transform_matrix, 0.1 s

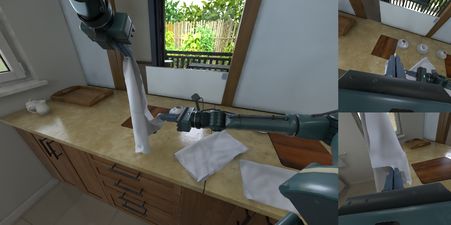R 529 -209 238, 71 68 -15, 69 -72 -1, 2. L 572 -106 485, 64 -45 -62, -61 -79 -6, 2. Head -25 31. Camera 111 -38 531, 78 -36 -52, -42 -91 0
right matrix: 0.113 0.692 0.713 0.529 0.097 -0.722 0.685 -0.209 0.989 -0.008 -0.149 0.238; gripper: 0.002
left matrix: 0.465 -0.613 0.639 0.572 -0.419 -0.788 -0.452 -0.106 0.780 -0.058 -0.623 0.485; gripper: 0.002
head: -0.436 0.542

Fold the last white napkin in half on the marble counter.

right matrix: 0.125 0.704 0.699 0.531 0.117 -0.710 0.694 -0.215 0.985 -0.005 -0.171 0.246; gripper: 0.000
left matrix: 0.478 -0.607 0.635 0.572 -0.412 -0.793 -0.449 -0.103 0.776 -0.047 -0.629 0.484; gripper: 0.000
